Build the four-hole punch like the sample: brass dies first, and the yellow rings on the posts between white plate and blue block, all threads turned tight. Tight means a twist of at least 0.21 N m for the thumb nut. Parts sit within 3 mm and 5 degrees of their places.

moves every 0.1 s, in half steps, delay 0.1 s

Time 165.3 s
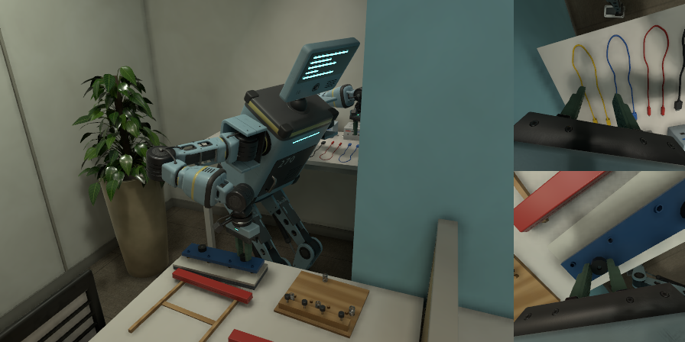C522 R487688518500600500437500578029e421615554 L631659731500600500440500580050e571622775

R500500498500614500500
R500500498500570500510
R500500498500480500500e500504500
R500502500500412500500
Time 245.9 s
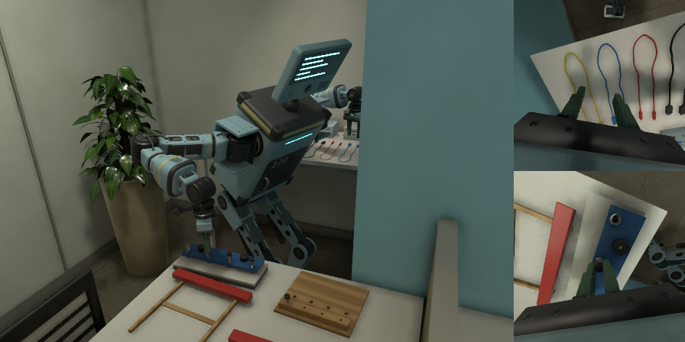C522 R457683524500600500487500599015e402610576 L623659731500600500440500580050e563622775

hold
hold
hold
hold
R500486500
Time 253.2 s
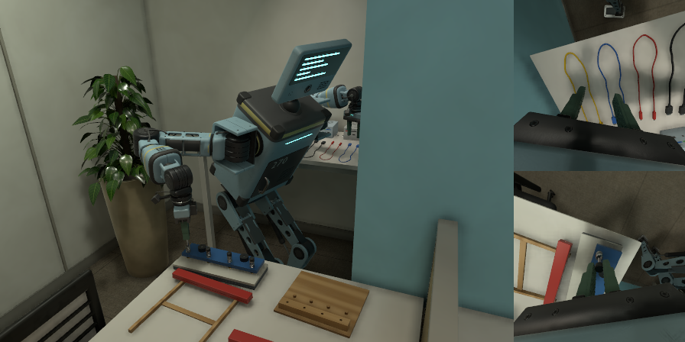C522 R439675532500600500487500599015e398611597 L623659731500600500440500580050e563622775

R500510500
R500512500
R500512500
R500510500
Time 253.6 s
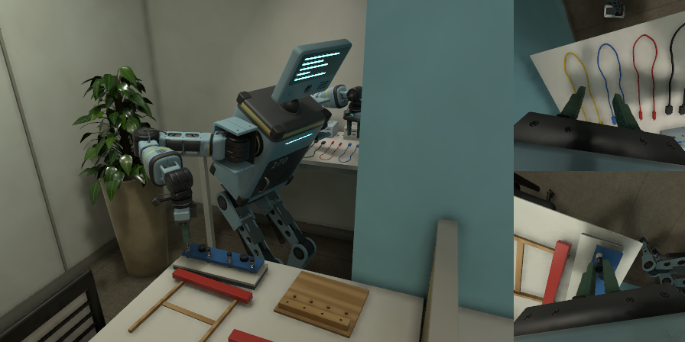C522 R439678532500600500487500599015e398611597 L623659731500600500440500580050e563622775

R500510500
R500510500
R500510500
R500510500e500510498
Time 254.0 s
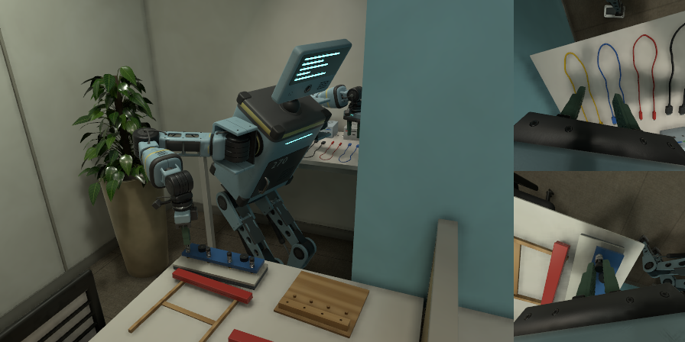C522 R439680532500600500487500599015e398611596 L623659731500600500440500580050e563622775

R500510500
R500510500
R502510500
R502510500
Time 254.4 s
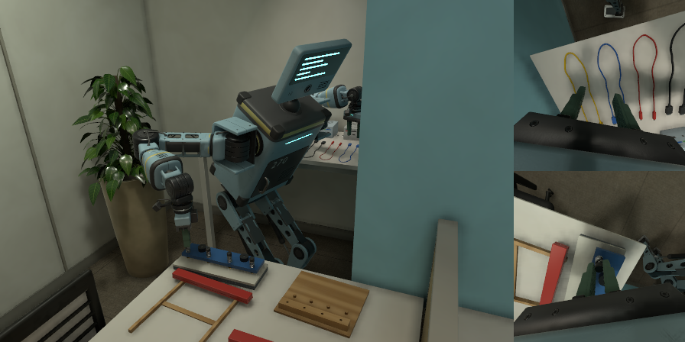C522 R439682532500600500487500599015e398612596 L623659731500600500440500580050e563622775

hold
R500500500
hold
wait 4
R500500500500500500510
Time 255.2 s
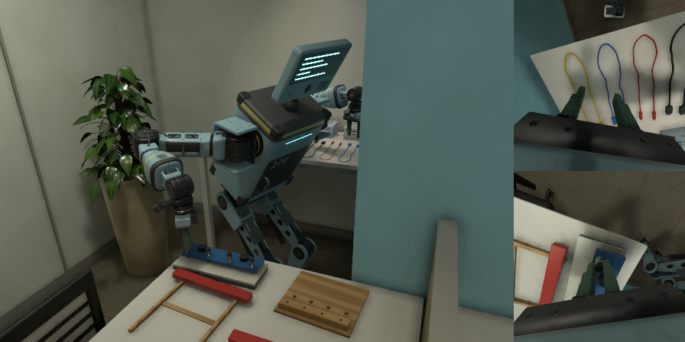C522 R439683532500600500487500599015e398612596 L623659731500600500440500580050e563622775

hold
hold
hold
R500496500
R500476500
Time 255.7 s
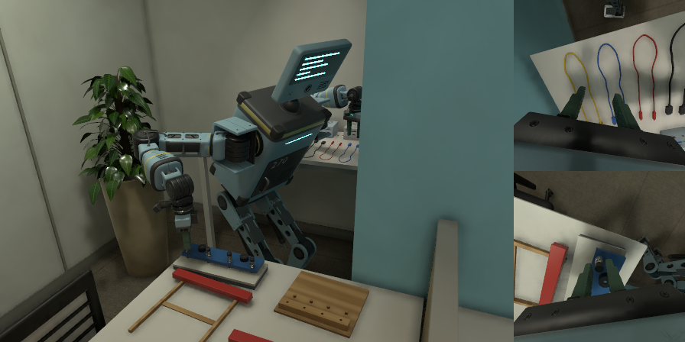C522 R439683532500600500487500599025e398612596 L623659731500600500440500580050e563622775

R503460497500494500520
R519470477500462500500e503500470
R539490454500428500500e508508437
R549500439500406500500e513512417
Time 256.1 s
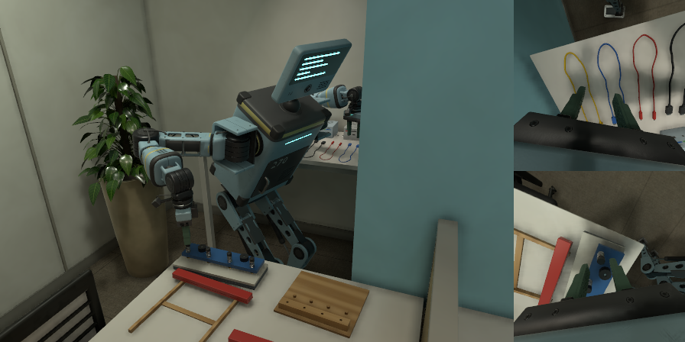C522 R441677530500600500475500597044e398611594 L623659731500600500440500580050e563622775

R552500434500398500500e519512413
R552500434500396500500e523514414
R553504436500396500500e528516417
R554510434498396500500e533512420
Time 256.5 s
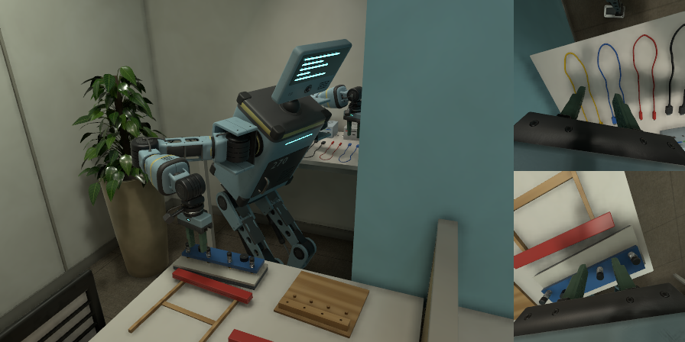C522 R452677516500600501416500554045e402614575 L623659731500600500440500580050e563622775

R554518434498396500500e538512423
R554524434500394498500e544512424
R554528434500394498500e547516427
R552530434498396500500
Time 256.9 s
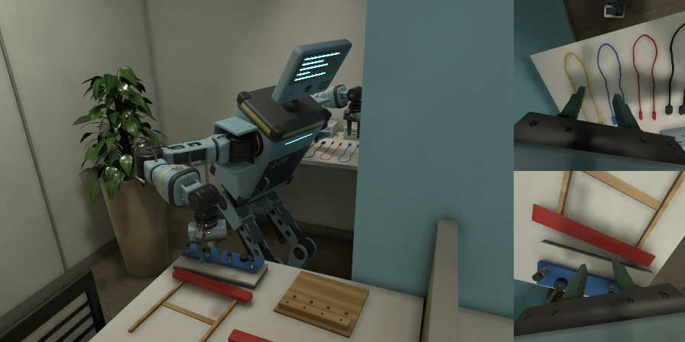C522 R464681501500600501403500478045e411617557 L623659731500600500440500580050e563622775

R549530437498402500500
R540524452500422500500
R528514469498446499500
R513506485498474499500
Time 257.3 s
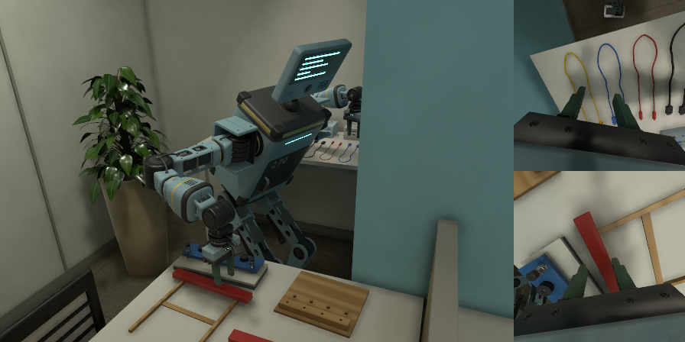C522 R474687488500600501441501420045e422620543 L624659731500600500440500580050e563622775

R503502495500492500500
hold
hold
R488502509
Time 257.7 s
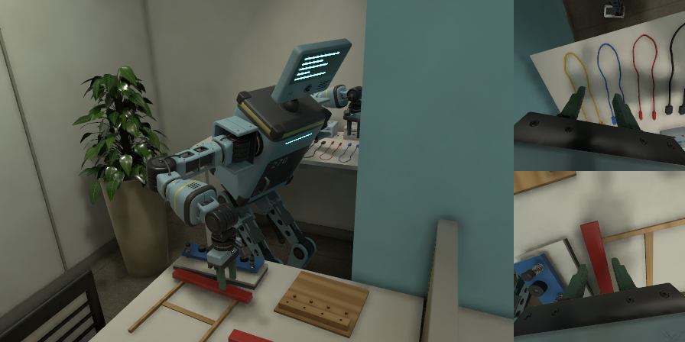C522 R476688486500600500451500413045e423620542 L623659731500600500440500580050e563622775

R473506517
R453514527
R440520534
R446524531500498500500e464494541
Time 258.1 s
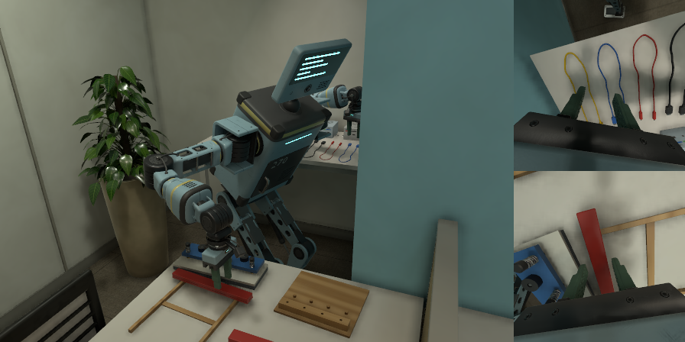C522 R470690490500600500451500413045e419619546 L624659731500600500440500580050e563622775

R462528523
R482530510
R493528504
R498516500
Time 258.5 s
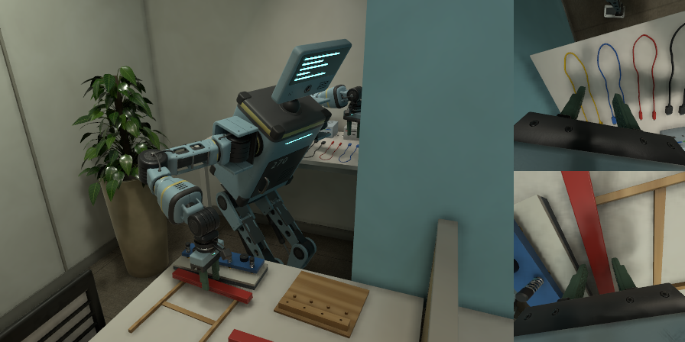C522 R462695495500600500452500412045e414618552 L623659731500600500440500580050e563622775

hold
hold
R500500500500500500476
hold
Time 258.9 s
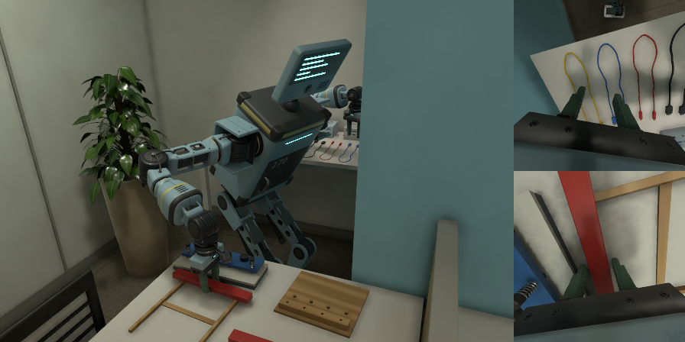C522 R461698495500600500452500412045e414618552 L623659731500600500440500580050e563622775

hold
hold
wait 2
R500478500
R500454502
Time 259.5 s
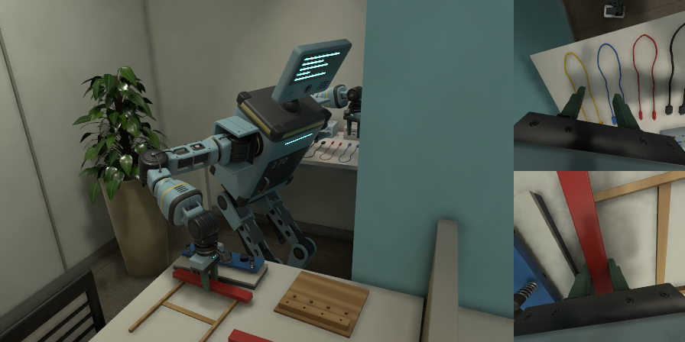C522 R461698495500600500452500412032e414618552 L623659731500600500440500580050e563622775

R496440507500496500500
R489436515500492500500
R484436520498490500500
R484438520500492500500e479498532
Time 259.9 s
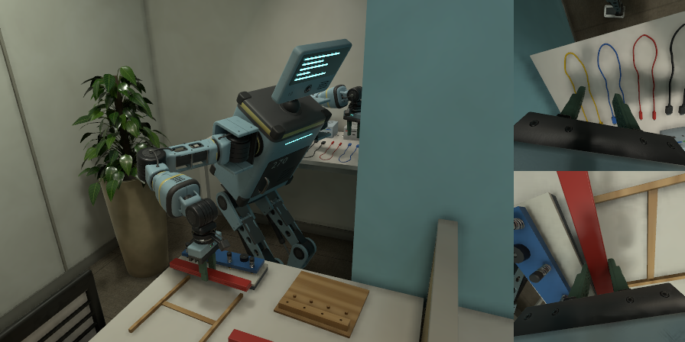C522 R460686497500600500454500411032e412616555 L623659731500600500440500580050e563622775

R487454515500494500500
R492472510500496500500
R497486505
hold
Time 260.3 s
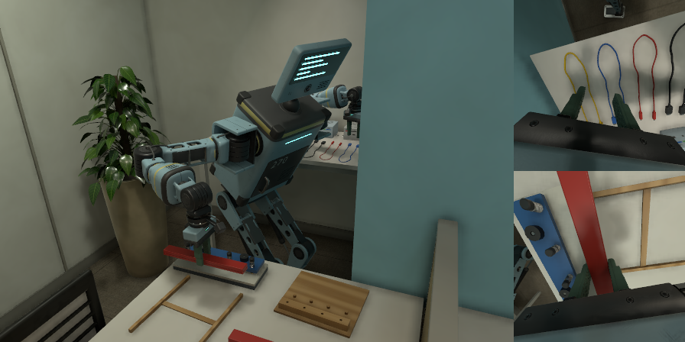C522 R457677500500600500459500409032e409616560 L623659731500600500440500580050e563622775

hold
hold
R505498513
R513498530
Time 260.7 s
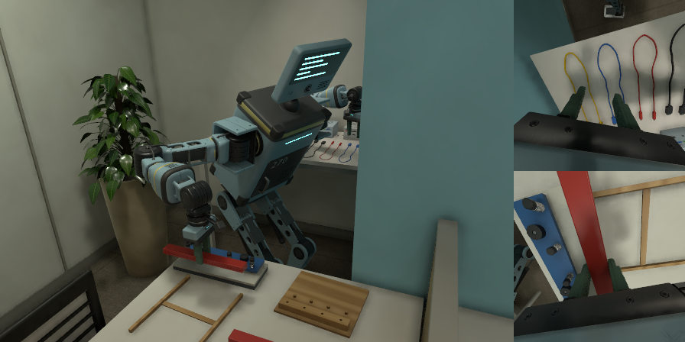C522 R457676500500600500459500409032e409616560 L623659731500600500440500580050e563622775

R523498554
R531498571500498502500
R531498573e490500521
R529502563e490502519
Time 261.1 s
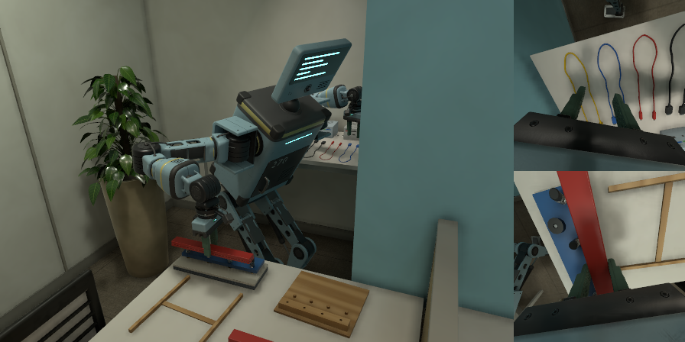C522 R463676513499600500460499409032e407614564 L623659731500600500440500580050e563622775

R517510539e496502509
R506518515
R500512502
hold
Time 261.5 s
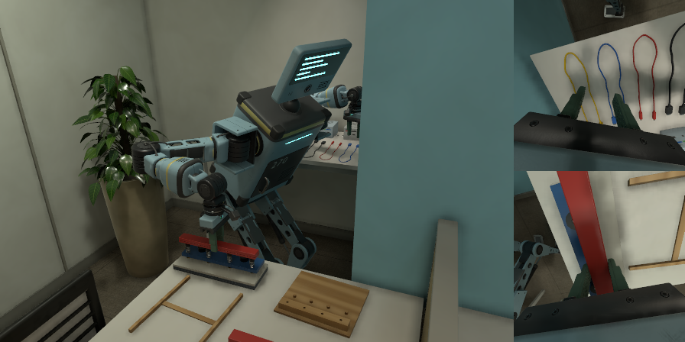C522 R466679520499600500460500409032e405615567 L623659731500600500440500580050e563622775

R502498500
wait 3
R500498500
R500502500
R500506500
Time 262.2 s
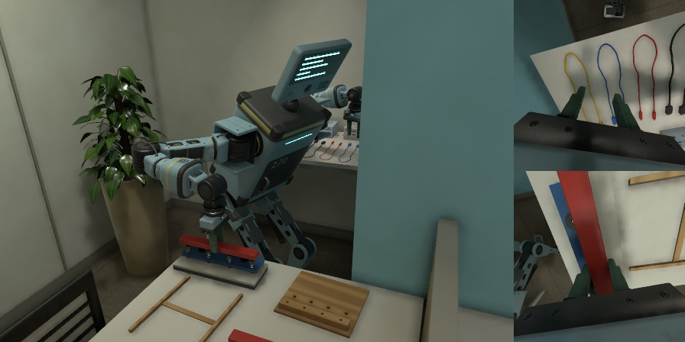C522 R466680520499600500460500409032e406614567 L623659731500600500440500580050e563622775

R500508500
R500508500
R500506502
R500504502
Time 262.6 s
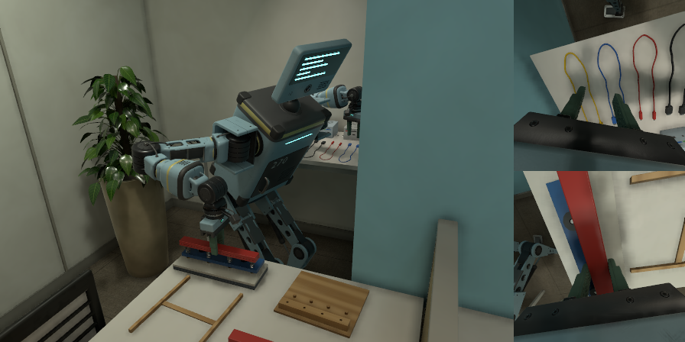C522 R466682520499600500460500409032e406614566 L623659731500600500440500580050e563622775

hold
hold
hold
R498500500500500502510
